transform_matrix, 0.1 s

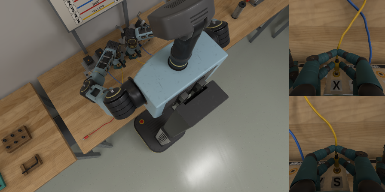R 449 -56 60, 1 0 -100, 2 100 0, 0, tips 19 -9 127, 19 3 125, -19 11 129, -19 -12 129. L 449 67 61, 1 0 -100, -1 100 0, 0, tips 19 6 126, 19 -4 127, -19 -11 129, -19 12 129. Base. Camera -114 265 1147, 25 -18 -95, -60 -80 -1
right matrix: -1.000 0.023 0.014 0.449 0.023 1.000 -0.002 -0.056 -0.014 -0.002 -1.000 0.060; gripper: 0.000; thumb: 0.019 -0.009 0.127; index: 0.019 0.003 0.125; middle: -0.019 0.011 0.129; ring: -0.019 -0.012 0.129
left matrix: -1.000 -0.006 0.011 0.449 -0.006 1.000 -0.001 0.067 -0.011 -0.001 -1.000 0.061; gripper: 0.000; thumb: 0.019 0.006 0.126; index: 0.019 -0.004 0.127; middle: -0.019 -0.011 0.129; ring: -0.019 0.012 0.129
base: 0.000 0.000 0.000

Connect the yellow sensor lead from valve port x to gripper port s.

right matrix: -0.997 0.068 0.033 0.455 0.068 0.998 -0.002 -0.054 -0.033 0.000 -0.999 0.060; thumb: 0.019 0.019 0.108; index: 0.019 -0.031 0.094; middle: -0.019 -0.032 0.090; ring: -0.019 0.032 0.089
left matrix: -1.000 -0.025 0.010 0.456 -0.025 1.000 -0.001 0.067 -0.010 -0.002 -1.000 0.061; thumb: 0.019 -0.021 0.107; index: 0.019 0.033 0.091; middle: -0.019 0.033 0.088; ring: -0.019 -0.034 0.088
